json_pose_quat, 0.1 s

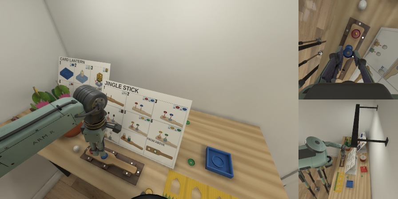R 497 200 88, -4 13 -99, 100 3 -4, 29. Base. Camera 242 0 544, 78 0 -62, 0 -100 0
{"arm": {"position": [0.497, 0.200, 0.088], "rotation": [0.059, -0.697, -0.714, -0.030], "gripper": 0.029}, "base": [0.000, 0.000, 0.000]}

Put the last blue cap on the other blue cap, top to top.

{"arm": {"position": [0.498, 0.199, 0.087], "gripper": 0.020}}
